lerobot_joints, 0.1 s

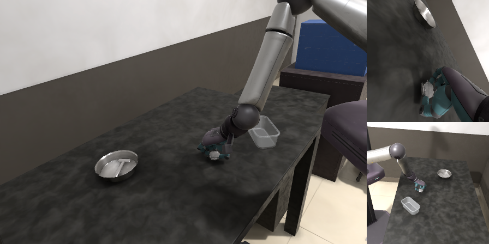R joints -34 67 35 109 41 -46 -72, 314 420 9, 23 -13 -96, 48 87 0, 21, tips 17 21 107, 17 71 108, 7 43 66, -10 41 58, -21 40 52. Torso joints 717. Camera -364 513 537, 88 1 -48, -4 -99 -9
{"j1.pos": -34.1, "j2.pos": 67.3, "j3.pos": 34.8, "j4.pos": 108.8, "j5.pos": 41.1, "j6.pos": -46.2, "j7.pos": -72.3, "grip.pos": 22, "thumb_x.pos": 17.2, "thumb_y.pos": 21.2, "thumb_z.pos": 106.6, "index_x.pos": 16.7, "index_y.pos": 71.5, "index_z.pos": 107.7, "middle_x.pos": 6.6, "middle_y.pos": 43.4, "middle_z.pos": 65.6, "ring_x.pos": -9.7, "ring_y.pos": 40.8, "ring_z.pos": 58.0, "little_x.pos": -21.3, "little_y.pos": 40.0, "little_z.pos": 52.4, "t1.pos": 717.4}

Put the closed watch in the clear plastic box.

{"j1.pos": -33.0, "j2.pos": 63.5, "j3.pos": 36.3, "j4.pos": 111.2, "j5.pos": 43.0, "j6.pos": -45.7, "j7.pos": -72.0, "grip.pos": 7, "thumb_x.pos": 17.5, "thumb_y.pos": 29.9, "thumb_z.pos": 103.9, "index_x.pos": 18.8, "index_y.pos": 61.9, "index_z.pos": 104.8, "middle_x.pos": 6.6, "middle_y.pos": 43.9, "middle_z.pos": 63.9, "ring_x.pos": -9.7, "ring_y.pos": 41.7, "ring_z.pos": 56.7, "little_x.pos": -21.0, "little_y.pos": 40.4, "little_z.pos": 51.9, "t1.pos": 718.0}
